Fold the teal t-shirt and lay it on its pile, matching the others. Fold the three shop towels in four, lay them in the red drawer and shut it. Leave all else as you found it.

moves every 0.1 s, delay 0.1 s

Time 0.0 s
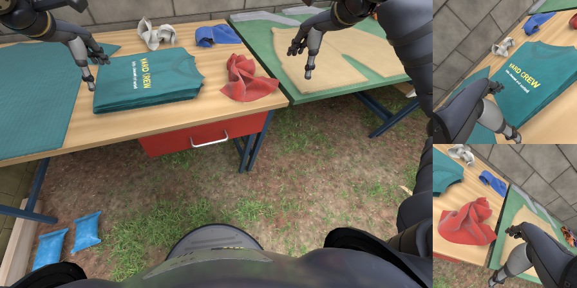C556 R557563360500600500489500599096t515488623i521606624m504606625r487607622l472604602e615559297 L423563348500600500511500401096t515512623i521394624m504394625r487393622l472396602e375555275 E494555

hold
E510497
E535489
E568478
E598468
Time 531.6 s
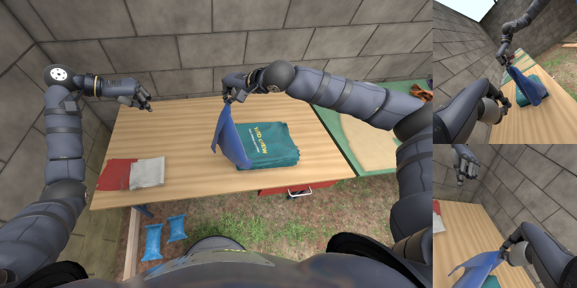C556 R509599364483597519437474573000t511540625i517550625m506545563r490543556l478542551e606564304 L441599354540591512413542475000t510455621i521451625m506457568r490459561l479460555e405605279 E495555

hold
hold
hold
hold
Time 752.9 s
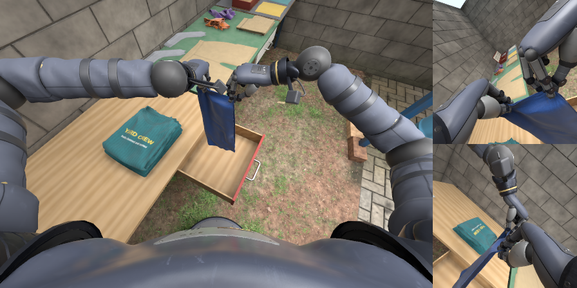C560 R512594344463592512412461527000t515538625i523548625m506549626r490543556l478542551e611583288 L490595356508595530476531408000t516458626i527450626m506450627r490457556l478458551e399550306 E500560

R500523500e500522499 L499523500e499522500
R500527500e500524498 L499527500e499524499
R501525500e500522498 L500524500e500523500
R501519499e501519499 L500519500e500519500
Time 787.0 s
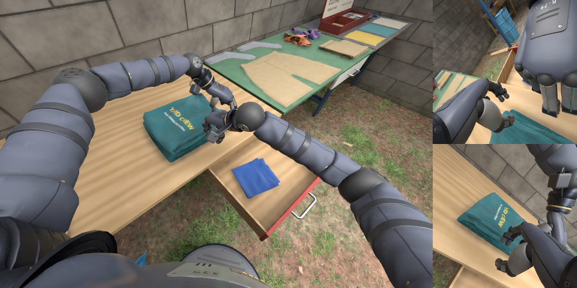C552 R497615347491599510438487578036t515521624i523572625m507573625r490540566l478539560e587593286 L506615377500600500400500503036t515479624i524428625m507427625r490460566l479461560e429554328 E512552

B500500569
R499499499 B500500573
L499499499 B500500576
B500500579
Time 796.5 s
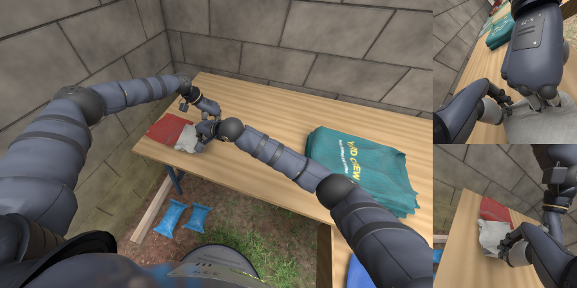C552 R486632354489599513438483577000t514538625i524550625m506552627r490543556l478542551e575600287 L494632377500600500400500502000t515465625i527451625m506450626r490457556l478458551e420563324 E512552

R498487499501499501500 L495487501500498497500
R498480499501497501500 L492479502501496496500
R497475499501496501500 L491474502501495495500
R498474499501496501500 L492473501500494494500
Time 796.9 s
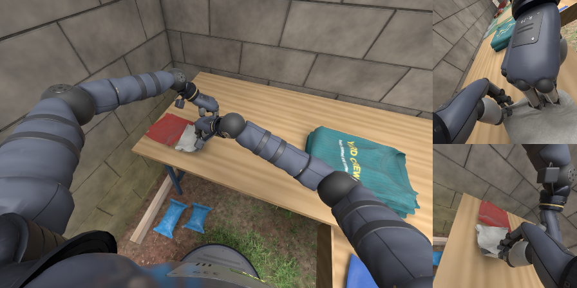C552 R486626354488598514436481574000t514538625i524550625m506552627r490543556l478542551e575598288 L492626377504600500400504497000t515465625i527451625m506450626r490457556l478458551e417561322 E512552

R499474499501495501500 L494475500500494494500
R501477499500495501500 L495476499500494495500e484490493
R501477499500495501500 L497477498500493495500e485489493
R504478498501493501500 L500478496501491495500e485489493
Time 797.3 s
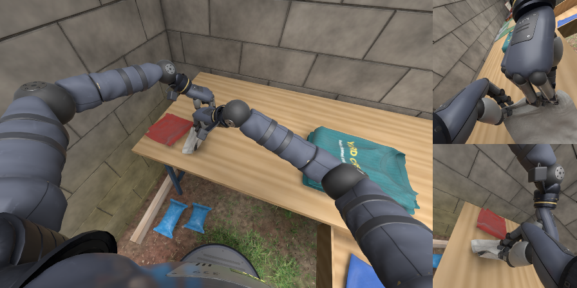C552 R485615354485598514431479569000t514538625i524550625m506552627r490543556l478542551e577594291 L490615377513599501402513488000t515465625i527451625m506450626r490457556l478458551e409558319 E512552

R508479496501492501500 L502480494501490497500e485486493
R514480493501491502500e518492501 L505480493501489497500
R518480492501491502500e521490497 L507480491501489497500
R521481491501491502500e522490495 L509480490501489498500
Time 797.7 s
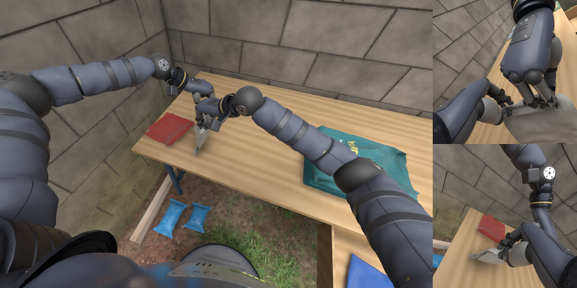C552 R490605351481597514423477560000t514538625i524550625m506552627r490543556l478542551e582588292 L491605375518598506405518473000t515465625i527451625m506449626r490457556l478458551e403551316 E512552

R521483489501491502500 L509483489501489498500
R523483489501491502500 L510483489501489497500
R523485489501491501500 L511485489500489497500
R522487489501491501500 L511487489500488498500
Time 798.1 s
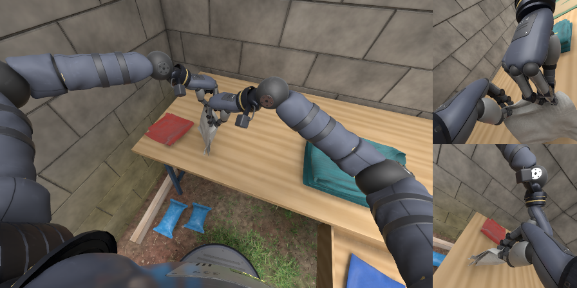C552 R499598347477596513417473548000t514538625i524550625m506552627r490543556l478542551e592585289 L496598370520598510412522458000t515465625i527451625m506450626r490457556l478458551e400543314 E512552

R522488490500491501500 L511488488501488498500
R522489490500491501500 L511489487501488498500
R521490490500491501500 L511490487501487498500
R521491491499491501500 L512490487501486499500
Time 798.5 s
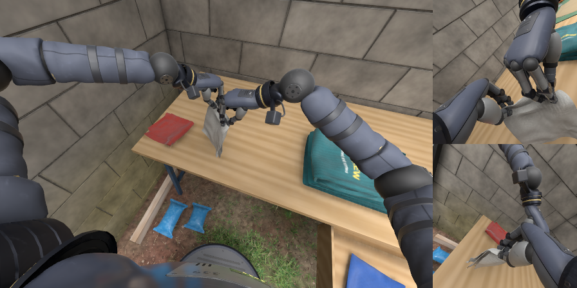C552 R508592342474596511411471536000t514538625i524550625m506552627r490543556l478542551e600583285 L500593365520597515422525443000t515465625i527451625m506450626r490457556l478458551e401533312 E512552

R522491491499491500500 L513490487501486499500
R523492491500492500500 L514492487501487499500
R523492491500492501500 L514492486501487499500
R524493490500491501500 L515493485501487499500
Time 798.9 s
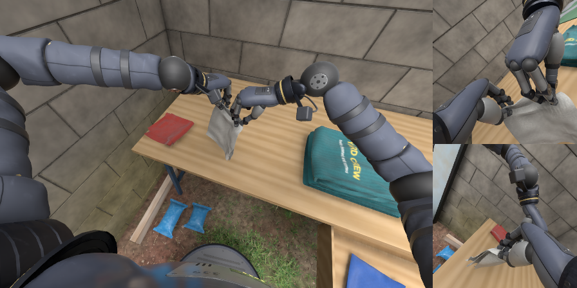C552 R518589338472596508408471524000t514538625i524550625m506552627r490543556l478542551e605582281 L506589359518596520435527429000t515464625i527451625m506450626r490457556l478458551e404533314 E512552

R525494490500491500500 L515493485502487499500
R523495491499492500500 L514495486502488499500
R520497493499493501500 L512497487501490499500
R515498495500495500500 L509498490500492499500
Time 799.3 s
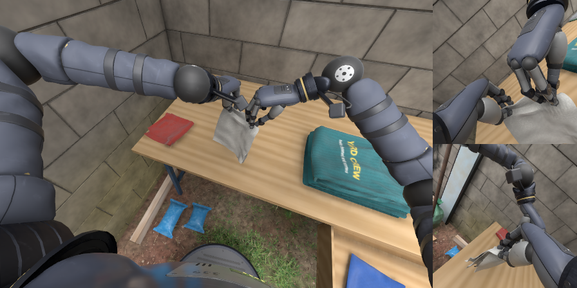C552 R528586334470595504406469512000t514539625i524550625m506552627r490543556l478542551e610582278 L513586353516595526450530419000t515464625i527451625m506450626r490457556l478458551e411532318 E512552

R510499496500497500500 L506499494500495500500
R505499497500498500500 L503500497501497500500
Ri495485493 L500500499
hold
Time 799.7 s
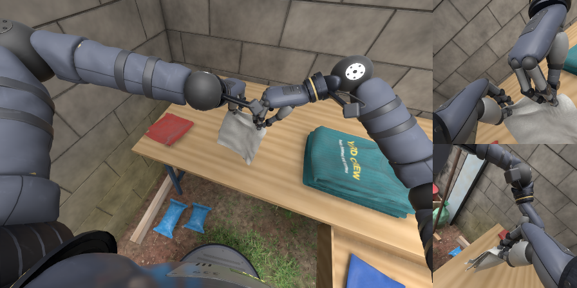C552 R532586333469595503405469508000t514539625i524550625m506552627r490543556l478542551e612582276 L515586350515595528456532416000t515464625i527451625m506450626r490457556l478458551e417532321 E512552

hold
hold
hold
Ri498484492
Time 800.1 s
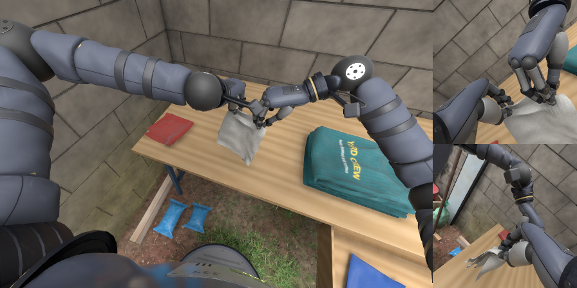C552 R532586333469595503405469508000t513539625i521551625m506553627r490543556l478542551e612582276 L515586350515595528456532416000t515464625i527451625m506450626r490457556l478458551e417532321 E512552

hold
hold
hold
hold
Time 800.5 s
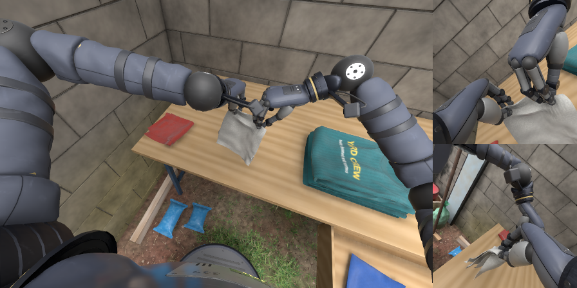C552 R532586333469595503405469508000t513539625i521551625m506553627r490543556l478542551e612582276 L515586350515595528456532416000t515464625i527451625m506450626r490457556l478458551e417532321 E512552

hold
hold
hold
hold
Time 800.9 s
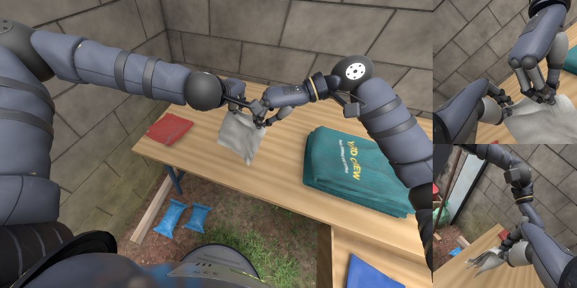C552 R532586333469595503405469508000t513539625i521551625m506553627r490543556l478542551e612582276 L515586350515595528456532416000t515464625i527451625m506450626r490457556l478458551e417532321 E512552

hold
hold
hold
hold
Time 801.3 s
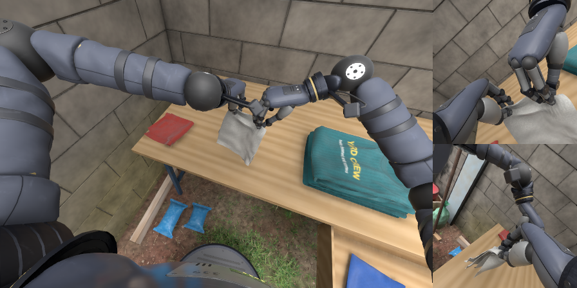C552 R532586333469595503405469508000t513539625i521551625m506553627r490543556l478542551e612582276 L515586350515595528456532416000t515464625i527451625m506450626r490457556l478458551e417532321 E512552

hold
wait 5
B500500496
B500500489
B500500480
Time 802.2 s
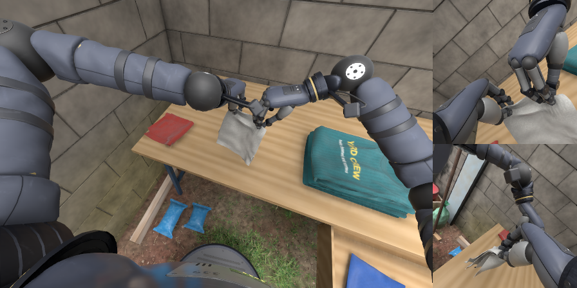C552 R532586333469595503405469508000t513539625i521551625m506553627r490543556l478542551e612582276 L515586350515595528456532416000t515464625i527451625m506450626r490457556l478458551e417532321 E512552

B500500471
L501500500 B500500463
B500500456
R501500500 B500500450
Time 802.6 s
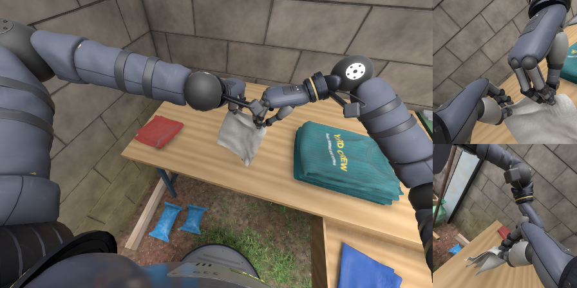C552 R532586333469595503405469508000t513539625i521551625m506552627r490543556l478542551e612582276 L515586350515595528456532416000t515464625i527451625m506450626r490457556l478458551e418532321 E512552

R501500499 B500500444
R501500499 L500500500500501500500 B500500438
B500500433
B500500429
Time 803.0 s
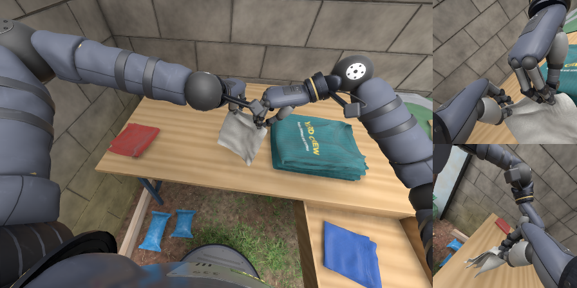C552 R532586333469595503405469508000t513539625i521551625m506553627r490543556l478542551e612582275 L516586350515595528456531416000t515464625i527451625m506450626r490457556l478458551e417532321 E512552

B500500425
B500500422
L500499500 B500500420
R501500499 B500500418
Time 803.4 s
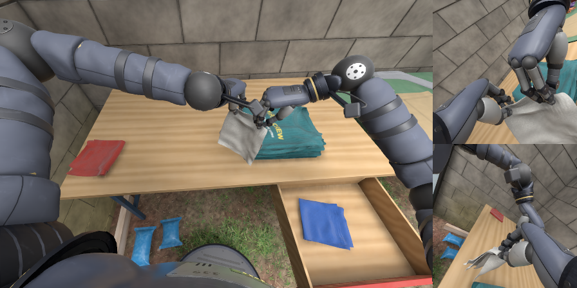C552 R532586333469595503405469508000t513539625i521551625m506552627r490543556l478542551e612582275 L516586350515595528455531416000t515464625i527451625m506450626r490457556l478458551e417532321 E512552

B500500418
L500500500 B500500419
B500500420
B500500422
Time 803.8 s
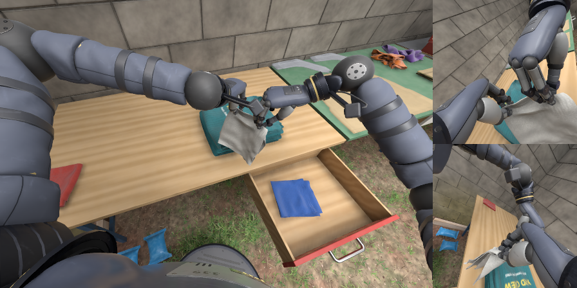C552 R532586333469595503405469508000t514539625i521551625m506552627r490543556l478542551e612582275 L516586350515595528455531416000t515464625i527451625m506450626r490457556l478458551e417532321 E512552

B500500425
B500500429
B500500433
B500500439
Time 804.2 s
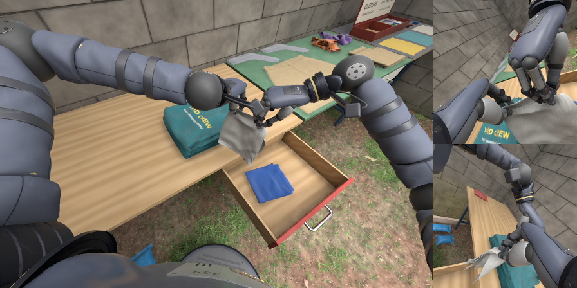C552 R532586333469595503405469508000t514539625i521551625m506552627r490543556l478542551e612582275 L516586350515595528455531416000t515464625i527451625m506450626r490457556l478458551e417532321 E512552

L498500500 B500500445
R499499500 B500500451
B500500458
R499500500m498480488 B500500466
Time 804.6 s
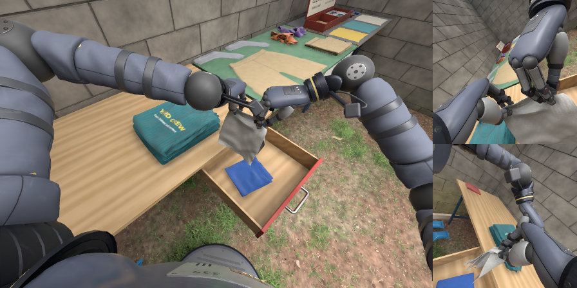C552 R532586333469595503405469508000t514539625i521551625m506552627r490543556l478542551e612582276 L515586350515595528455531416000t515464625i527451625m506450626r490457556l478458551e417532321 E512552

B500500473
L498500500 B500500481
B500500489
R498499500 L498500501
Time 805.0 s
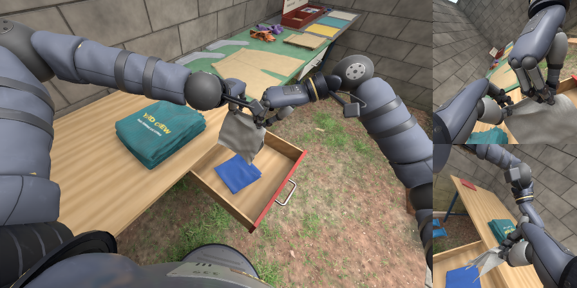C552 R532586333469595503405469508000t514539625i521551625m507552627r490543556l478542551e612582276 L515586350515595528455531416000t515464625i527451625m506450626r490457556l478458551e417532321 E512552

hold
hold
R501500499
R501500499
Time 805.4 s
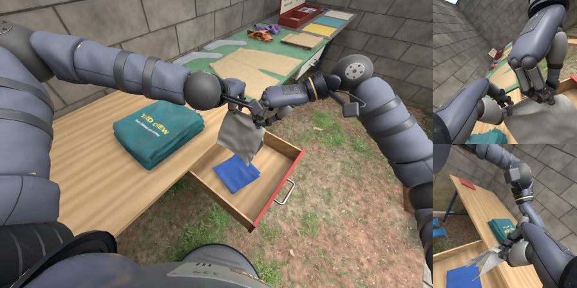C552 R532586333469595503405469508000t514539625i521551625m507552627r490543556l478542551e612582276 L515586351515595528455531416000t515464625i527451625m506450626r490457556l478458551e417532321 E512552

hold
hold
hold
E496504
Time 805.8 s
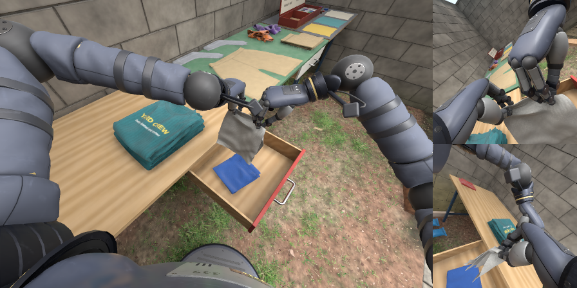C552 R532586333469595503405469508000t514539625i521551625m507552627r490543556l478542551e612582276 L515586351515595528455531416000t515464625i527451625m506450626r490457556l478458551e417532321 E512552

E484518
E472532
E471534
hold
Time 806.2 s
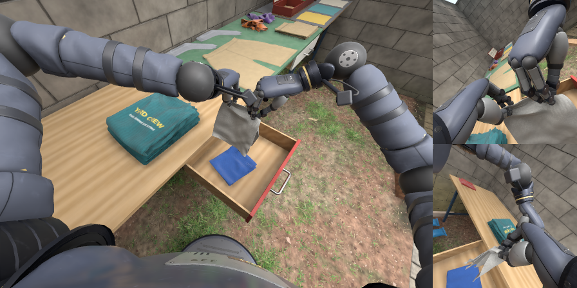C556 R526585335469595501405469503000t514539625i521551625m507552627r490543556l478542551e609581283 L509585352514595528460531414000t515464625i527451625m506450626r490457556l478458551e412531317 E509555

hold
hold
hold
hold
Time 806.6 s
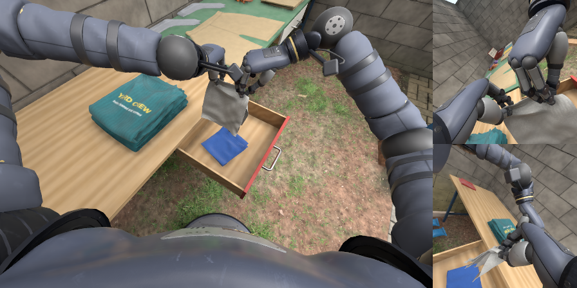C560 R519583338469595499405469496000t514539625i521551625m507552627r490543556l478542551e605579291 L500583354512595529466531411000t515464625i527451625m506450626r490457556l478458551e406530312 E505560

hold
hold
hold
R498505497 L498505497
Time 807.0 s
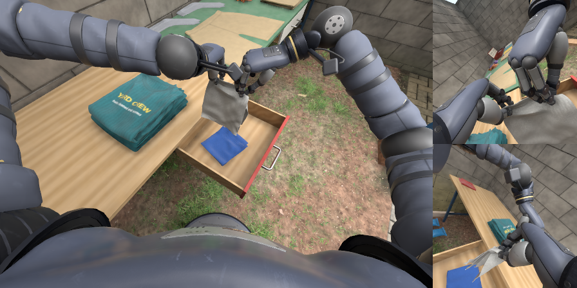C560 R519583338469595499405469496000t514539625i521551625m507552627r490543556l478542551e605579291 L500583354512595529466531411000t515464625i527451625m506450626r490457556l478458551e406530312 E505560

R495511494500500499500 L495511494
R491517491 L491518491
R489522489500499499500 L489522489499500500500
R489525488 L489524489
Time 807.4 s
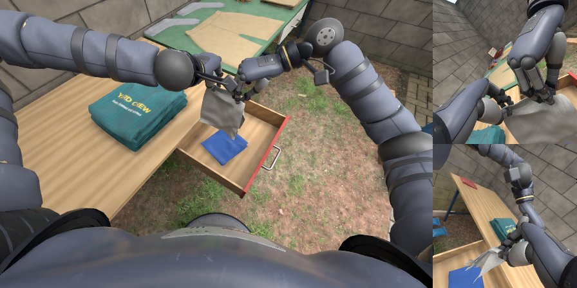C560 R516589335470595499405470496000t514539625i521551625m507552627r490543556l478542551e605581290 L498589351512595529466531411000t515464625i527451625m506450626r490457556l478458551e404533312 E505560

R490525488 L490525490499500501500e495512499
R491525489 L491526490e495512499
R491525490500499499500 L491525490e494515498
R491526490 L491526491e494516498
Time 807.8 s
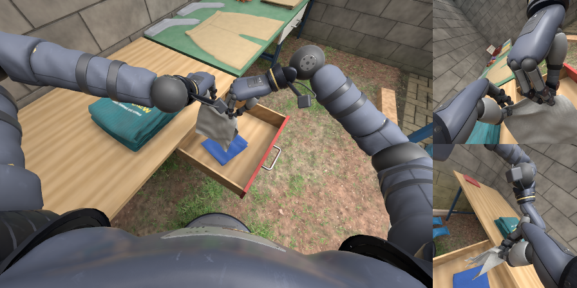C560 R512600330470596499405470495000t514539625i521551625m507552627r490543556l478542551e604587287 L493600346511595528466530411000t515464625i527451625m506450626r490457556l478458551e401538311 E505560

R491526491 L491526492499500501500e496516499
R492526492 L492526492e496517499
R493527491500500499500 L493527493e496516499
R493528492 L493528493499500500500e498515499
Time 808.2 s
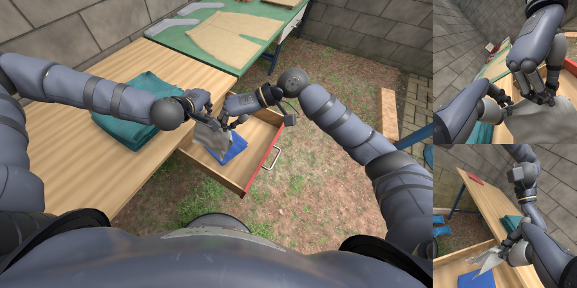C560 R508612326471596498404471494000t514539625i521551625m507552627r490543556l478542551e603592284 L490612342510596527466529411000t515464625i527451625m506450626r490457556l478458551e399546310 E505560

R493526493e498508496 L493526494498500501500e498515498
R494524494e497508493 L494524495e498515498
R495521495500500499500 L495521497499500500500e499513498
R496516496 L496516497e499510498
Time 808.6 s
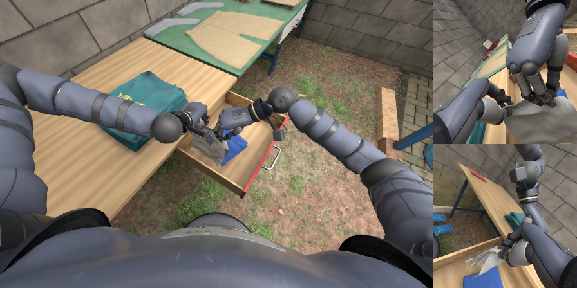C561 R505623323472596498404472494000t514539625i521551625m507552627r490543556l478542551e602597281 L487623340510596525466527410000t515464625i527451625m506450626r490457556l478458551e398553310 E505560

R498511498 L497511498e500506499
R499506499 Le501502500
L500502500
hold
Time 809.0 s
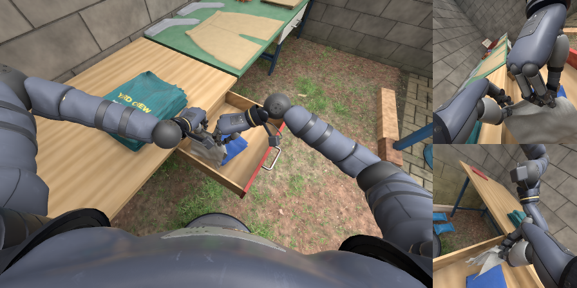C561 R504627323473596498404473494000t514539625i521551625m507552627r490543556l478542551e601599280 L486627339510596524466526410000t515464625i527451625m506450626r490457556l478458551e398556309 E505560

hold
hold
R501504500 L500504500
R501508500 L500508501499500501500
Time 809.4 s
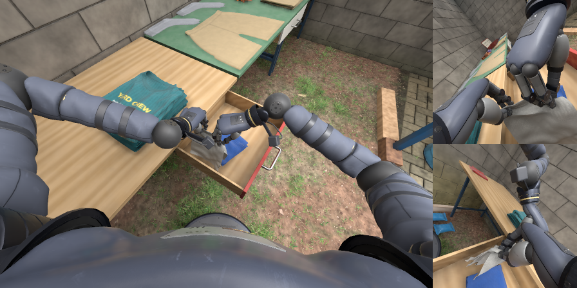C560 R504627323473596498404473494000t514539625i521551625m507552627r490543556l478542551e601599280 L486627339510596524466526410000t515464625i527451625m506450626r490457556l478458551e398556309 E505560

R500513500500500499500 L500513501
R500516500500499499500 L500516501499500501500
R500517501500499499500 L499516501
R500515501 L500514501498500500500
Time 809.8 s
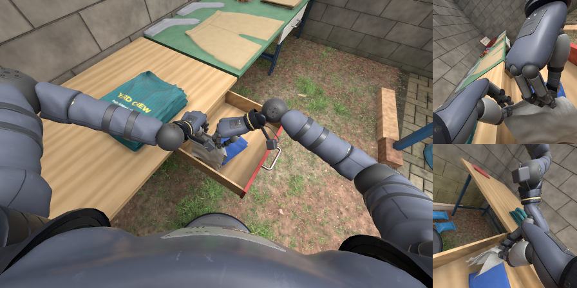C561 R504633323474596498404473493000t514539625i521551625m507552627r490543556l478542551e600601279 L486633339508597523465524409000t515464625i527451625m506450626r490457556l478458551e399559310 E505560

R501512501500499499500 L501513502
R503510502 L502510503498500501500
R506508506500499499500 L505508507e510499506
R509507510 L509506510498500501500
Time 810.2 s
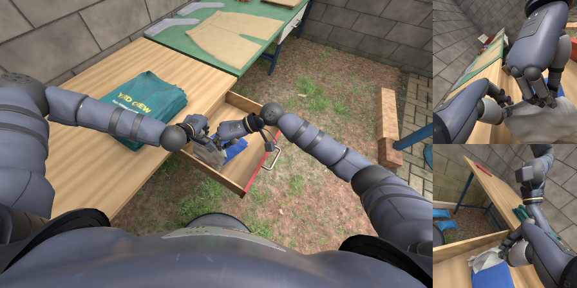C560 R505639324475597498404475492000t514539625i521551625m507552627r490543556l478542551e599602278 L487639340508598520465521409000t515464625i527451625m506450626r490457556l478458551e401562310 E505560

R511506512500500499500 L511506513498500501500
R512506513500499499500 L512506513498500501500
R511506512501499499500 L511506513498500501500
R510507511 L509507512498500501500
